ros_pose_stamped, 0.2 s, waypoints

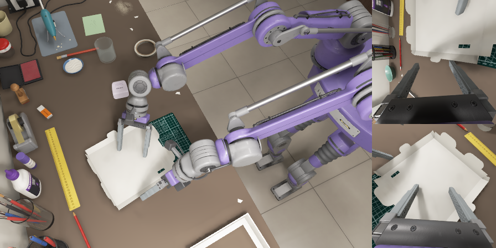R 761 -159 18, 39 47 -79, 77 -64 0, 80. L 745 6 43, 60 -11 -79, -78 -28 -55, 80. Camera 776 254 912, -22 -42 -88, -91 42 2
right_pose: {position: {x: 0.7610, y: -0.1591, z: 0.0183}, orientation: {x: -0.857, y: -0.404, z: -0.290, w: 0.136}}
right_gripper: {position: 0.0798}
left_pose: {position: {x: 0.7454, y: 0.0057, z: 0.0433}, orientation: {x: -0.748, y: 0.581, z: -0.286, w: 0.148}}
left_gripper: {position: 0.0800}

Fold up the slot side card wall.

right_pose: {position: {x: 0.7612, y: -0.1590, z: 0.0157}, orientation: {x: -0.858, y: -0.404, z: -0.287, w: 0.137}}
right_gripper: {position: 0.0800}
left_pose: {position: {x: 0.7467, y: 0.0017, z: 0.0471}, orientation: {x: -0.748, y: 0.581, z: -0.287, w: 0.147}}
